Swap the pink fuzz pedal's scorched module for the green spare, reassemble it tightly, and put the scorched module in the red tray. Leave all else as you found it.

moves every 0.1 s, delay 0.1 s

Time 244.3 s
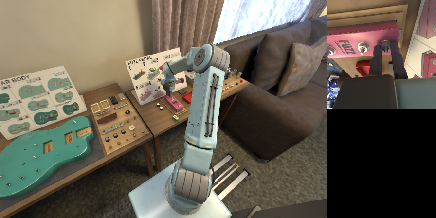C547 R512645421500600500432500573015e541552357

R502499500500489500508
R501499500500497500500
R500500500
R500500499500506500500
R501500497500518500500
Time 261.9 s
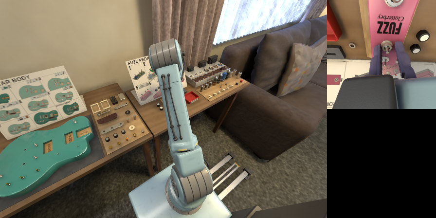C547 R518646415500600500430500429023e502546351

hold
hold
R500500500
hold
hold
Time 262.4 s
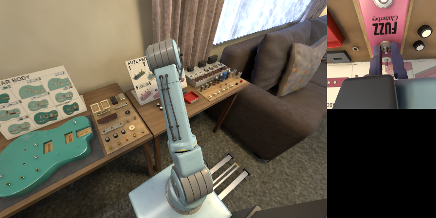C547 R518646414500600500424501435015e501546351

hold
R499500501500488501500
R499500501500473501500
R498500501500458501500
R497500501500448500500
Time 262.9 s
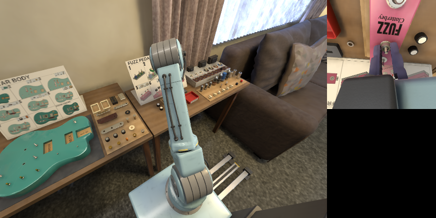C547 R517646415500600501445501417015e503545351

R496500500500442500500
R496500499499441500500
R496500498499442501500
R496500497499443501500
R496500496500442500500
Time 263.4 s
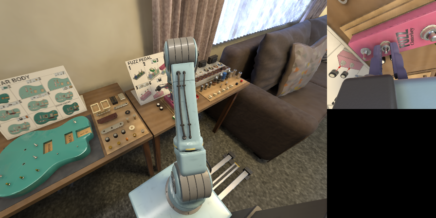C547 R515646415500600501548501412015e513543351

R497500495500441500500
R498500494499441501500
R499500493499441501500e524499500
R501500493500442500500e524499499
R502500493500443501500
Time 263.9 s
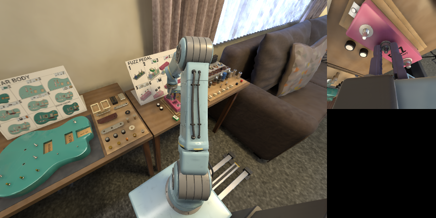C547 R514646413500600501600500506015e524543351

R503500493499442500500
R504500494499442500500
R505499495499443500500
R505499496499444500500
R506499497500446500500
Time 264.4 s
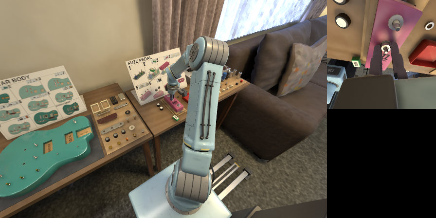C547 R515646412500600500539500592015e535544351

R506499498500444501500
R506499499500445501500
R506499500500447500500
R505499501500454500500
R504499501500463500510e515507502
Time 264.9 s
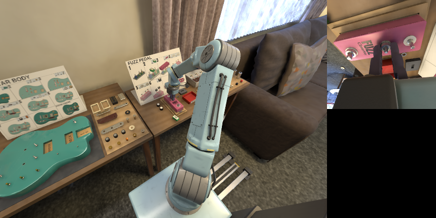C547 R517646411500600500441500581015e545547351

R503499500500477500508
R501500500500491500500
hold
hold
R500500499500508500500
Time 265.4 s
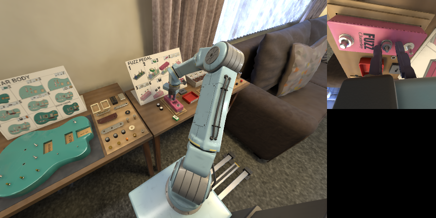C547 R518646412500600500421500561023e549549352

R501500497500520500500
R500500496500534500500
R498500496500546500500
R495500498499551499500
R495500499499554499500
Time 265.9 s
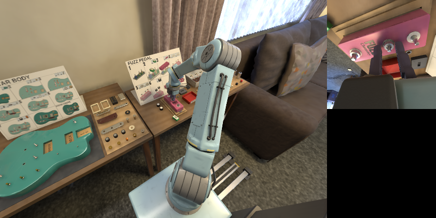C547 R517646410500600500467500594023e545546351

R494500500500554499500
R495500501500555499500
R495499502500555500500e483497499
R496500503500556500500e483498500
R496500504500558499500e480498501
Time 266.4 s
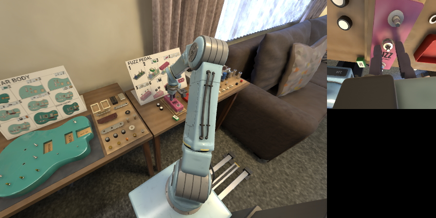C547 R515645411500600500557500582023e534543350

R496500505500559499500
R498500505500558499500
R500500506499557499500
R501500506499558500500
R503500505500559500500
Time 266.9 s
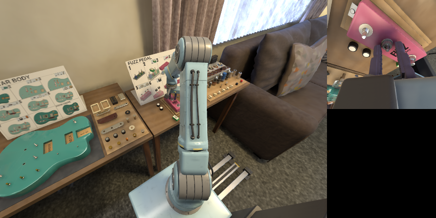C547 R514646414500600500597500475023e523543351

R503500505500559499500
R503501504499558499500
R505501503499558499500
R506500501500557499500e485503500
R506500500500558500500
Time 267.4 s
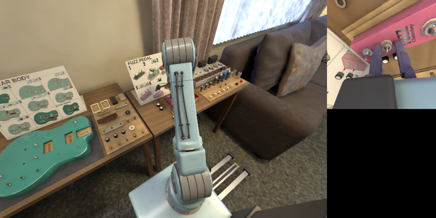C547 R516646416500600500519500402023e512544352

R506500499500558500500
R504500498500554499500
R502500497500544499500
R501500496500532500477
R500500497500516500500
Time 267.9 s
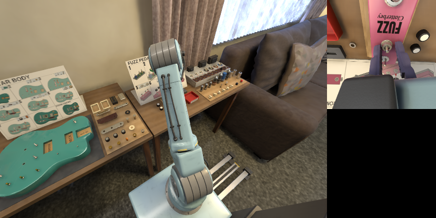C547 R518645415500600500429500429023e502546351

R500500499
hold
hold
hold
hold
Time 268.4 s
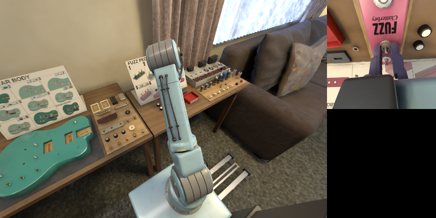C547 R518645414500600500424500436015e500546351

hold
R499500501500487500500
R499500501500473500500
R498500502500459501500
R497500501500447501500
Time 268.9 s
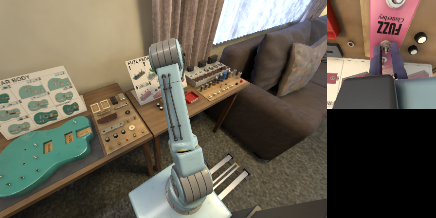C547 R517645415500600500445500417015e502545351

R496500500500443501500
R495500499500442500500
R495500498500441500500e522497501
R496500497500442501500
R496500496499442501500
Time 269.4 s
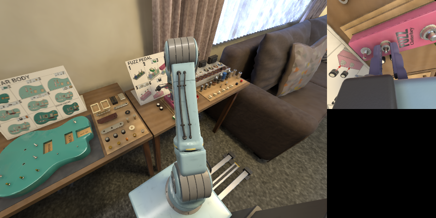C547 R515645415500600501549501413015e513543351

R497500495499442500500
R498500494500443500500
R499500493500442501500
R501500493499442501500
R502500493499442500500
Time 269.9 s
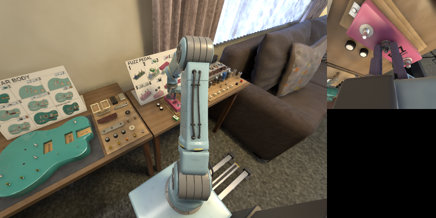C547 R514645413500600501600500506015e524543351

R503500493499442500500
R504500494499443500500
R505500495499443500500e524503500
R505500496500445500500
R506500497500445501500
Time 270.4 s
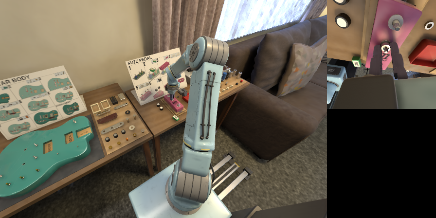C547 R515645412500600500539500592015e535544351

R506500498499444501500
R506500499499446500500
R506500500500447500500
R505500501500454500500
R504500501500464500510
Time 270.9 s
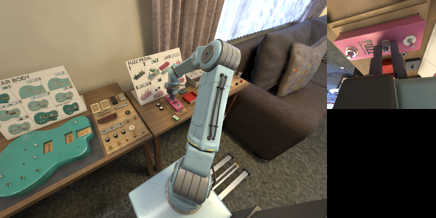C547 R517646411500600500441500581015e545547351

R503500501500477500508
R503500500500490500500
R501500500
hold
R500500498500509500500
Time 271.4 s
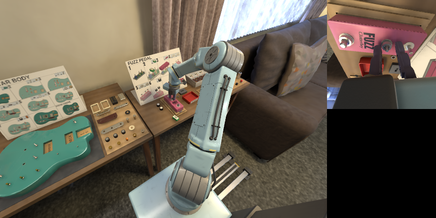C547 R518645412500600500420500561023e549548352

R501500496500521500500
R500500496500533500500e494496498
R497500497499545500500
R495501498499551500500
R494500499500552499500
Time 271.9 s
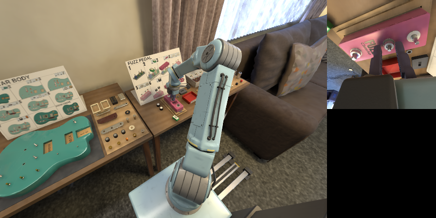C547 R517645410500600499468500595023e545546351

R495500500500553499500
R495500501500554499500
R495499502500556499500
R495499503500556499500
R496500505500559500500
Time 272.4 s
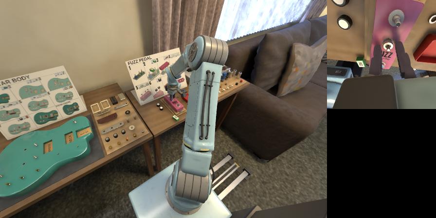C547 R514645411500600500565500576023e534543350

R497501505500558500500e483500502
R499500505500559499500e483501502
R500500506499558499500
R501500506499558499500
R502501505500558499500
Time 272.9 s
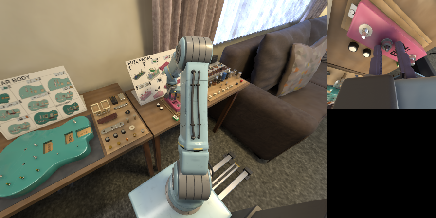C547 R514645414500600500597500475023e523543351

R503500505500559499500
R504500504500558500500
R505500503500558500500
R505500501500558500500
R506501500499558500500
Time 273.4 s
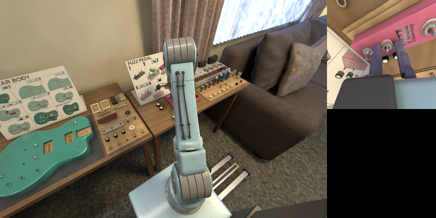C547 R516645416500600500520500402023e512544352

R506501499499559499500
R505500498500556499500e483503499
R502499497500545500500
R501500496500532500477
R499501497500517500500
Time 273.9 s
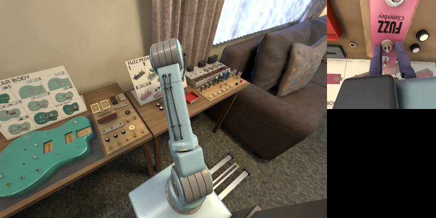C547 R518645415500600500430500429023e503545351

hold
hold
hold
hold
hold
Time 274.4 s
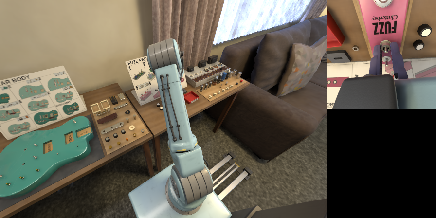C547 R518645414500600500424500436015e501546351

hold
R500500500500487500500
R499500501500473500500
R498500501500459500500
R497500501500447500500
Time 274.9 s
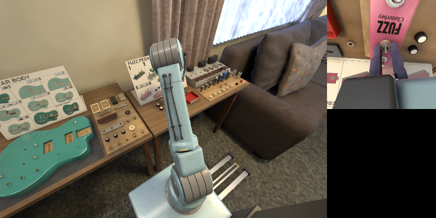C547 R517645415500600500438500422015e503545351

R496500500500442501500
R496500499500441501500
R496500498500441500500
R496500497500440500500e522497500
R497500496500441501500
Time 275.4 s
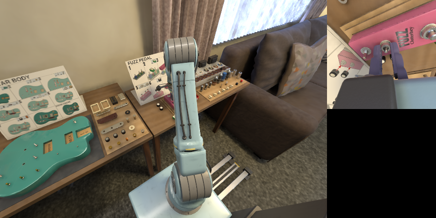C547 R515645415500600500548500413015e513543351

R498500495500441501500
R498500494500441500500
R499500494500441500500
R501500493500442501500
R502499493499441501500
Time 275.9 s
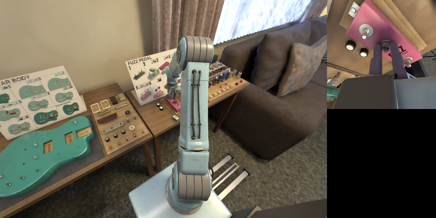C547 R514645413500600501600500505015e524543351

R503499494499441500500
R504499494500441500500
R505499495500443501500e524503500
R505499496499443500500e524505501
R506499497499444500500
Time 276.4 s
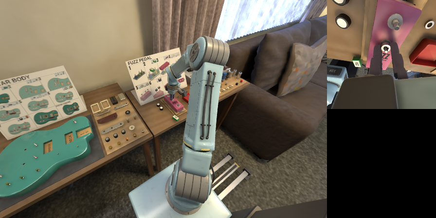C547 R515645411500600500539500592015e535543351

R506499498500447500500
R506499499500447501500
R505499500500446501500
R505499501500452500500
R504498501500462500500
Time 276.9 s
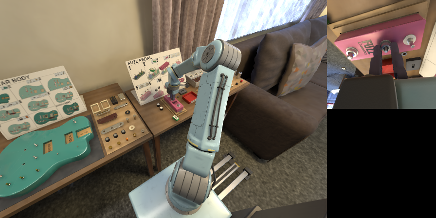C547 R517645411500600500443500582015e546547351

R503496501500475500500
R502496500500489500500
R501497500
R500498500
hold
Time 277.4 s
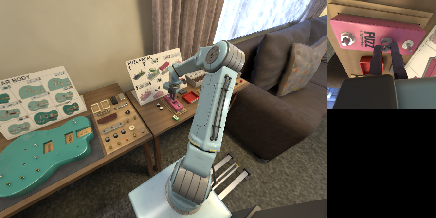C547 R518644412500600500421500561015e549548351

hold
hold
R500493500
R500486500
R498483498500505500500
R496487496499513500500
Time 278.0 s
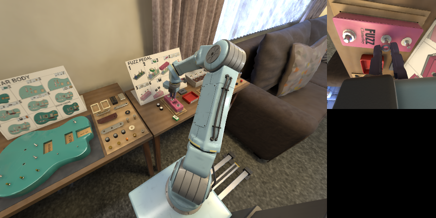C547 R518641412500600500421500561015e549546350

R492495491500527499500
R488504487500540499500
R486510484500545500500e475489495
R487513485500545500500
R486514485500546499500
